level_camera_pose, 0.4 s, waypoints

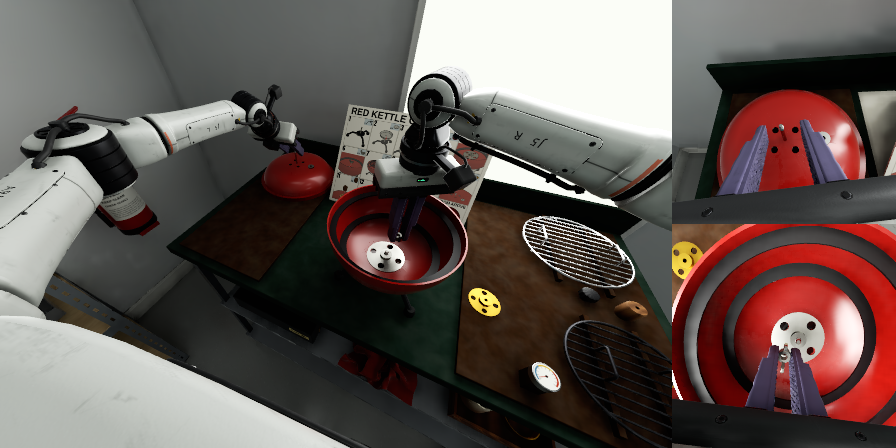R 130 351 313, 0 100 0, -99 0 -11, 15. L -143 369 707, 20 72 66, 95 1 -30, 43. Base. Camera 500, 0 72 70, 100 0 0
R533588328500600500401500489015 L464592427520572566595501470043 B500500500

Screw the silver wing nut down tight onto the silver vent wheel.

R532589328500600501401500487000
